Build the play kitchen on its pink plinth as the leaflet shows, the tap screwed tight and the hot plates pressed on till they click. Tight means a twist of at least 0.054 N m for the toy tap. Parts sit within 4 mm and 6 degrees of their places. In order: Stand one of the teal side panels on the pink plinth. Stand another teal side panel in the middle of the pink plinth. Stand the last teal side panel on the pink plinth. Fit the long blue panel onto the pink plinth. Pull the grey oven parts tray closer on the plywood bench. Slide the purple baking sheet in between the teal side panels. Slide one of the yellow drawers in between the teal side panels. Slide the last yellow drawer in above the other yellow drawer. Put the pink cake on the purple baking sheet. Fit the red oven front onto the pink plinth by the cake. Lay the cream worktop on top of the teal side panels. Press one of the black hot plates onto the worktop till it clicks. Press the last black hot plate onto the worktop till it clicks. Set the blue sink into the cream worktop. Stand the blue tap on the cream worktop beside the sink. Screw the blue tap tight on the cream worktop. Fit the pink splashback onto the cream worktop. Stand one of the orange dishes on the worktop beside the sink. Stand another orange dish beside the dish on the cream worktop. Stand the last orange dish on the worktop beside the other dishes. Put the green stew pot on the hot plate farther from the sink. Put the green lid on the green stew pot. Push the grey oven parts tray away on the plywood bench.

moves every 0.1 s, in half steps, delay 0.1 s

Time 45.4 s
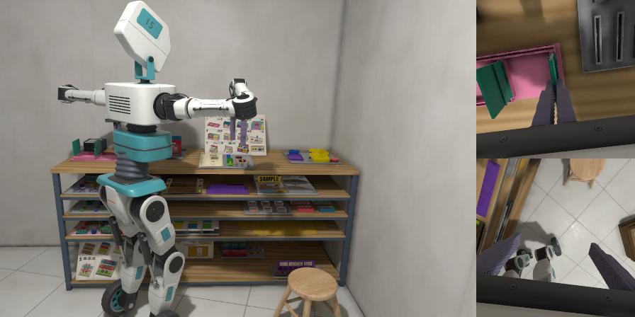C515 R503580641500600500536500407128e509530568 L314611763500600500600500507005e272533702

L500514500
L500512500
hold
hold
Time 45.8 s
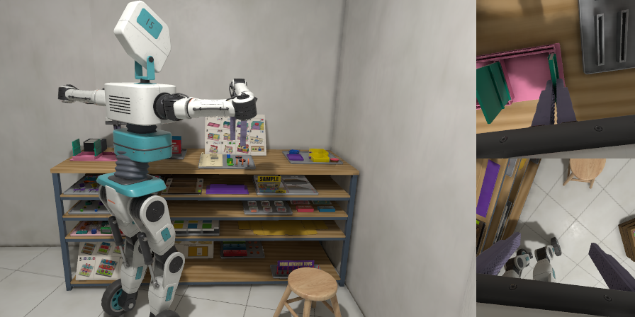C515 R503580641500600500536500407128e509530568 L314614763500600500600500507005e272532702

L500502500500500500521
hold
hold
hold
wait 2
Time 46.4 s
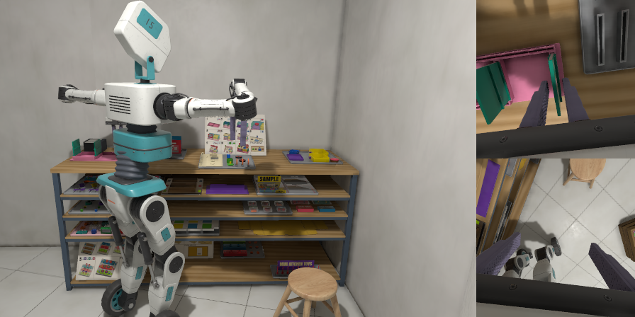C515 R503580641500600500536500407128e509530568 L314614763500600500600500507026e273532702

L500498500
L500488500
L501474501500500500508
L506454505500496500500
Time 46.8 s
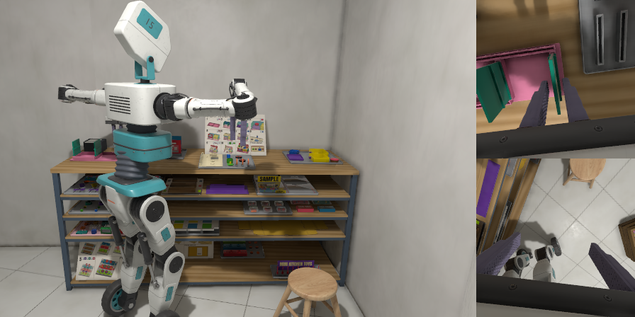C515 R503580641500600500536500407128e509530568 L314612763500600500600500507026e272532702

L510444510500490500500e503508508
L523460522500480500500
L534484534499470499500
L540498540497466500500
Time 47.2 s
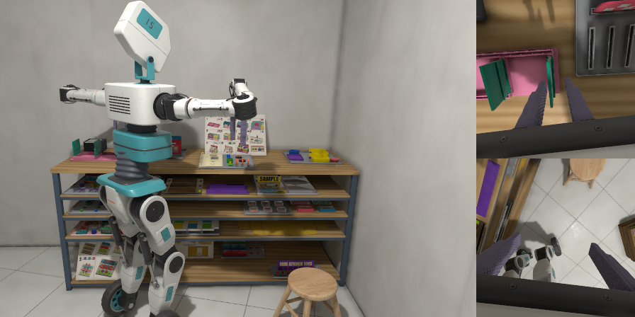C515 R503580641500600500536500407128e509530568 L318603767500600500598500518034e273533705

L542500540500466500500
L541500538501466501500
L538500538501466501500
L540500540500466500500
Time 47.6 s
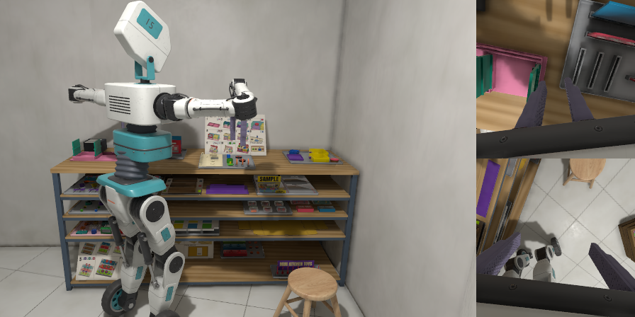C515 R503580641500600500536500407128e509530568 L327603776500600499590501543034e279534716

L541500538501466499500
L541500538503466500500
L540500540501466501500
L540500540500464500500
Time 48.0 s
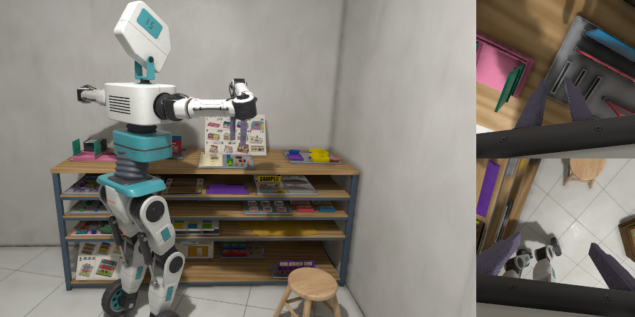C515 R503580641500600500536500407128e509530568 L335603784500600499575500566034e286535726

L541500538500464500500
L541500538503466500500
L541500538503468500500
L540500540500466500500
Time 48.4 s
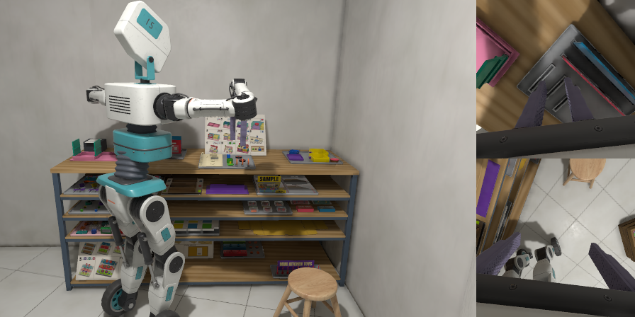C515 R503580641500600500536500407128e509530568 L344603793500600499555500584034e295536735

L540500540500466500500e546498532
L540500540503466500500e545496531
L541500538503466500500
L541500538501466501500
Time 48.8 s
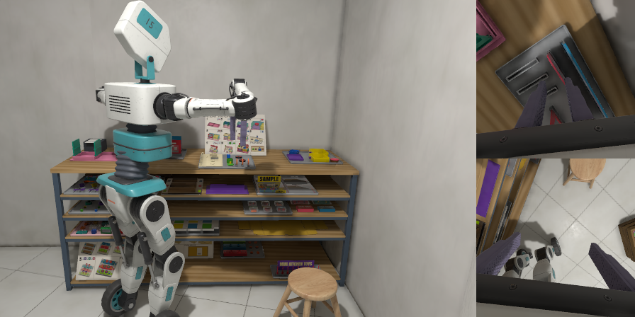C515 R503580641500600500536500407128e509529568 L353603802500600499531501595034e305536743

L540500540501466501500
L540500540501466499500
L540500537501468499500
L531500529501474501500
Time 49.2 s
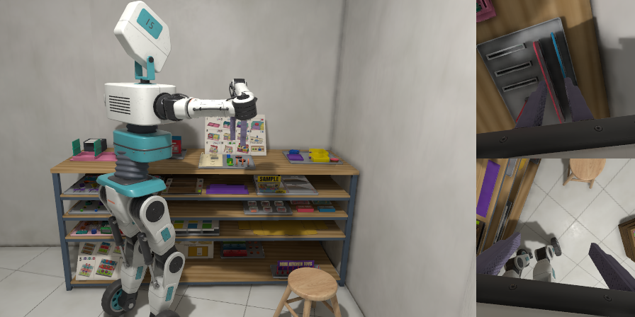C515 R503580641500600500536500407128e509530568 L362603811501600499505501600034e318536749

L522500520501482501500
L510500510
L503500503501498499500
hold
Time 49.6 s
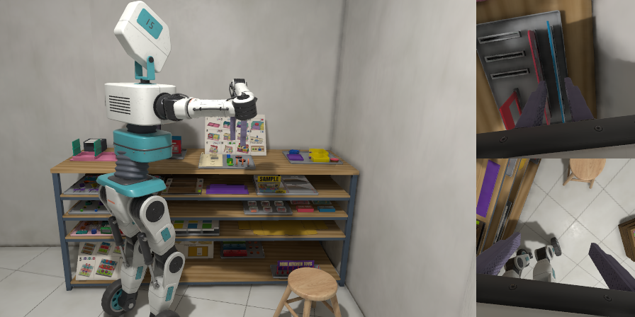C515 R503580641500600500536500407128e509530568 L366603815500600499494501600034e326537751

hold
L499510501
L499524501
L500540503
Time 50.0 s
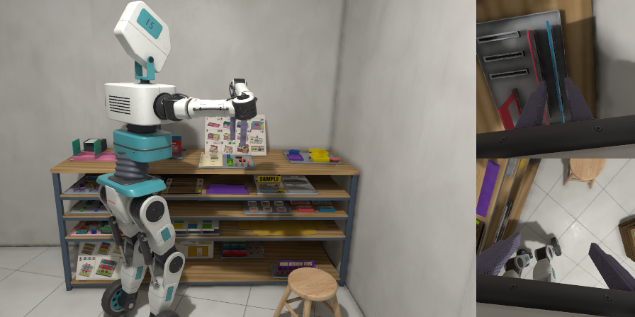C515 R503580641500600500536500407128e509530568 L365604815500600500493500600034e326537751

L500550503
L501542501
L500528500500500500500
L500514500
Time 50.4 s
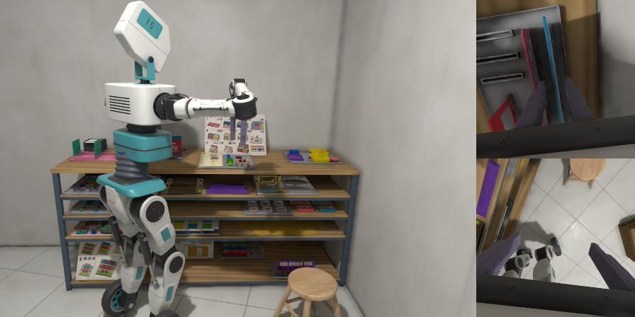C515 R503580641500600500536500407128e509530568 L365614815500600500493500600034e327540751

hold
hold
L500500500500500500466
hold
hold
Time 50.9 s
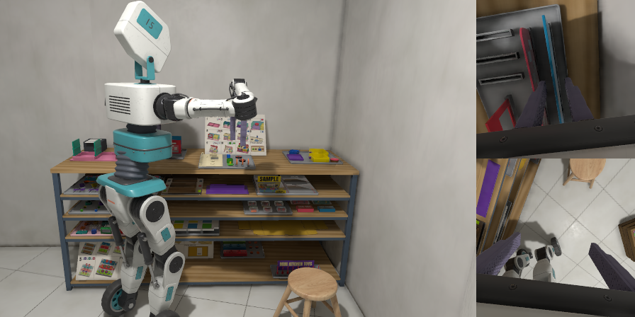C515 R503580641500600500536500407128e509530568 L365615815500600500493501600034e327541751

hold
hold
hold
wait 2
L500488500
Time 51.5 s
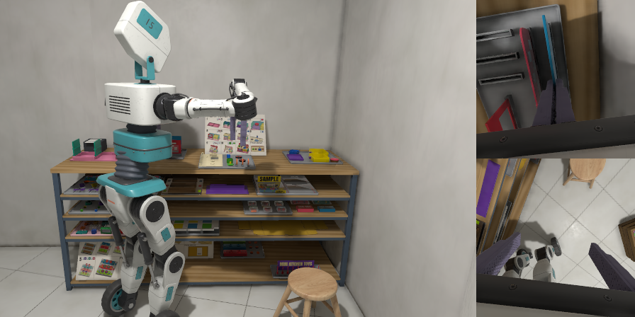C515 R503580641500600500536500407128e509530568 L365615815500600500493500600003e327541751

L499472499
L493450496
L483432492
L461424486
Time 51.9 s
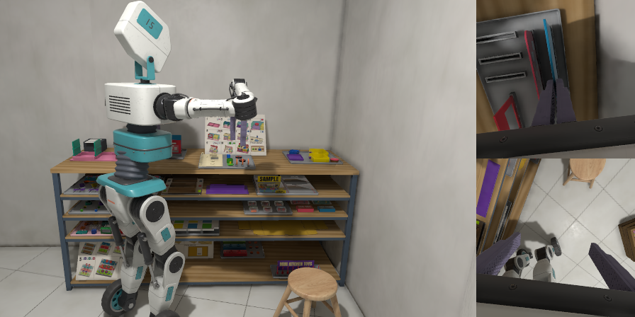C515 R503580641500600500536500407128e509530568 L364607815500600500493500600005e326539751

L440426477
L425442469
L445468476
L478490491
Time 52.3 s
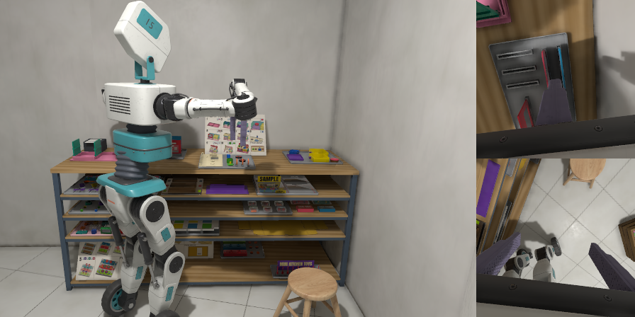C515 R503580641500600500536500407128e509530568 L351593809500600500493500600000e313534747

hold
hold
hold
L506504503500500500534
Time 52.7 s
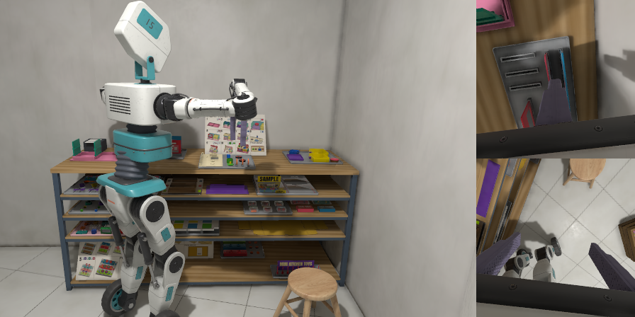C515 R503580641500600500536500407128e509530568 L350592809500600500493500600000e311534746

L517512508
L534524513
L546532518
L552536521
